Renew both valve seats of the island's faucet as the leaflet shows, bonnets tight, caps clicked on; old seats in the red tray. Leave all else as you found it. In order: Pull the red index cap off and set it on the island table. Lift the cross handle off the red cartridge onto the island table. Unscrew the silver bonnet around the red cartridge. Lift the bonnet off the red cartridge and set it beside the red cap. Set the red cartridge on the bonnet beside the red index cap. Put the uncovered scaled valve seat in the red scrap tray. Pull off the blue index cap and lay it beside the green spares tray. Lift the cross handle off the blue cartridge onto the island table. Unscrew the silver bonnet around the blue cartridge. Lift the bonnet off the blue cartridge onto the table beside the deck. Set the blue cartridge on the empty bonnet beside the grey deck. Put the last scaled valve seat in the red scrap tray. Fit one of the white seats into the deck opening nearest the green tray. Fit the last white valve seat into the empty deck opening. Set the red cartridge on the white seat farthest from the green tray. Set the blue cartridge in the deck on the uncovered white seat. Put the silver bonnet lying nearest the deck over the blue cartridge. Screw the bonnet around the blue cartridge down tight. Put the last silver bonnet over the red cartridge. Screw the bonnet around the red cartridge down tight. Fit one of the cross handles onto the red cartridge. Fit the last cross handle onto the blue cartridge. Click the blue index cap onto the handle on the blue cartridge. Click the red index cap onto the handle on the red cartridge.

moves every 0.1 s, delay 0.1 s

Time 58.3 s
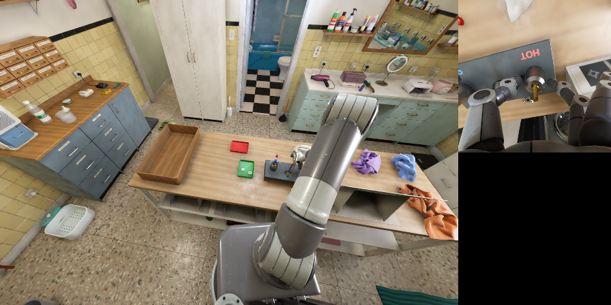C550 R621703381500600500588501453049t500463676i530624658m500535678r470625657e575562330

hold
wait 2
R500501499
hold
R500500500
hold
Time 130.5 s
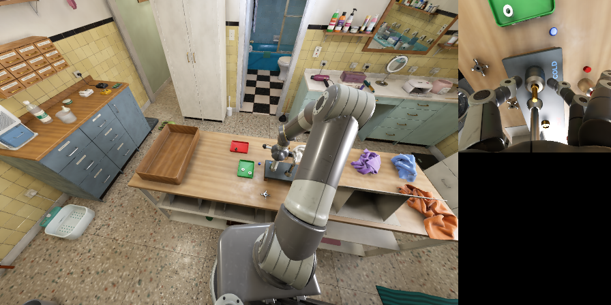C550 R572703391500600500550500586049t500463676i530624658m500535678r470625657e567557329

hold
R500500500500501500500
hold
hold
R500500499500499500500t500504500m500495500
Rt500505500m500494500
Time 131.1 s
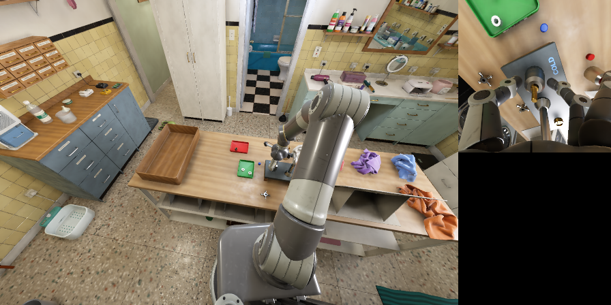C550 R572703391500600500563500578049t500463676i530625656m500535678r470625657e565556330

R500499500500498500500t500505500
R500499500500497500500t500505500m500494500
R500500500500495500500t500505500m500499500
R500500500500490500500t500501500m500498499
R500500500500473500500t500505498i500497503m500490497r500497502
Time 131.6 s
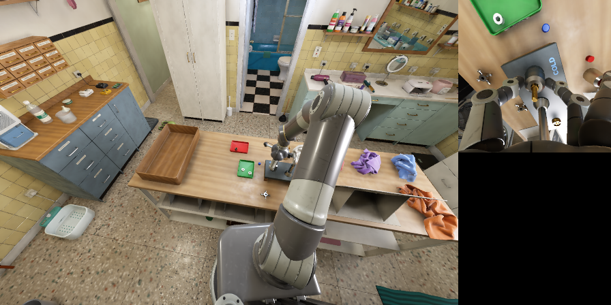C550 R572703391500600500559500581038t500469676i530625656m500530679r470625657e565556330

R500500500500455500500t500510497i500493506m500482494r500493506
R500500500500448500500t500513496i500493506m500477493r500493506e521505494
R500500500500447500500i500493506r500492506
R500500500500447500500t500513496i500492506r500492506
R499500499500447500500i500492506r500492506
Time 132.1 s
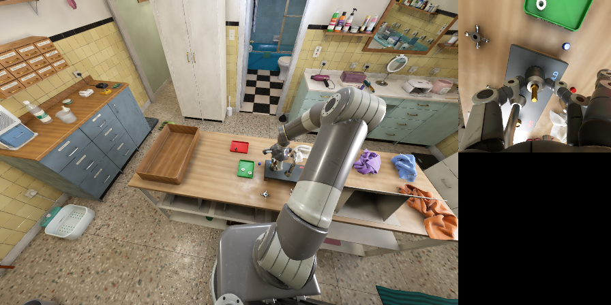C550 R572703391500600500483500598036t500470676i530618662m500528678r470617663e574558327

R500500499500447500500i500492506r500492505
R500500499499447500500i500492505r500492505
R500500499499447500500r500492505
R500500499500448500500i500497502r500492505e519508494
R500500499500448500500i500496502r500492504
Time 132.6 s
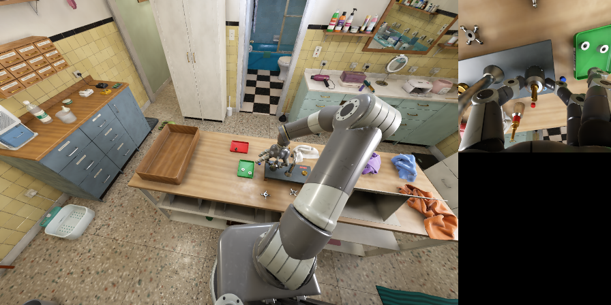C551 R572703391500600500406500535035t500470676i530606671m500528678r470605671e583561324

R500500499500449500500
R500500499500450500500i500498501r500496502
R500500499500451500500i500497501r500497501
R500500499500467500500
R500500499500488500500i500496502r500498501
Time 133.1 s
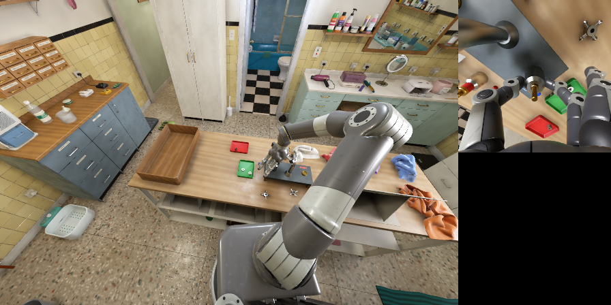C550 R572703391500600500419500441035t500470676i530602673m500528678r470597675e591566322

Ri500496502
hold
Rt500512497m500482495
R500500500t500505499i500501500m500492498
Rt500499500i500502499m500501500
R500500500500503500500t500498500m500502500
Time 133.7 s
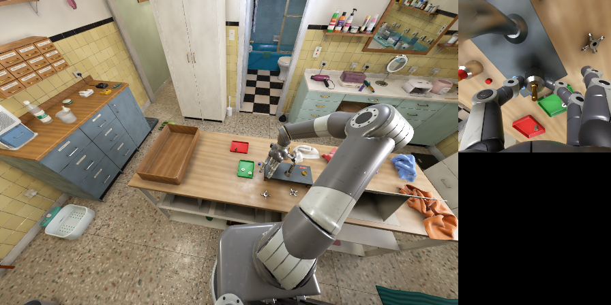C550 R572703391500600500426500432036t500469676i530598675m500529678r470595676e592566322

R500500500500507500500t500497500m500503500
R500500500500521500500t500496500m500503500
R500500500500537500500t500495500i500511494m500505500r500513493e493496502
R499500500500545500500t500497500i500516490r500519490
R500500500500547500500i500516490m500502500r500519489
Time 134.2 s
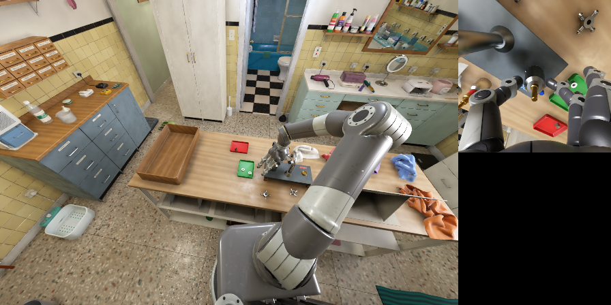C550 R572703391500600500405500468047t500464676i530604672m500534678r470601673e590565322

R500499501500547500500i500514490r500515490
R500499500500547500500i500511491r500511491
R500500500500546500500i500508493r500509492
R500500500500547500500r500505496e488495504
R500500500500547500500r500504496
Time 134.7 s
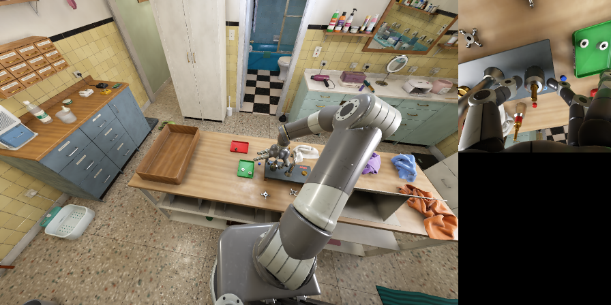C550 R572703391500600500417500556048t500463676i530623658m500535678r470621660e582561325

R500500499500546500500r500504496
R500499500500546500500r500503497
R500499500500547500500
R500500500500547500500
R500500500500547500500
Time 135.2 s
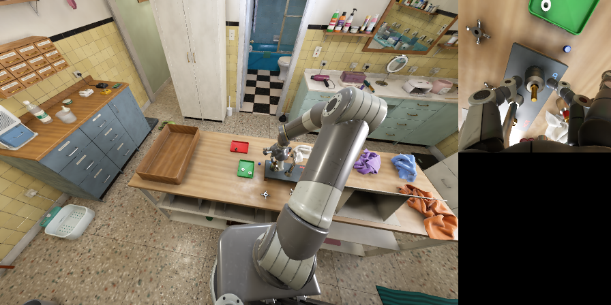C550 R572703391500600500495500600048t500463676i530624657m500535678r470625657e573558327

R500500500500546500500
R500500499500545500500e487498504
R500500500500530500500
R500500500500511500500
hold
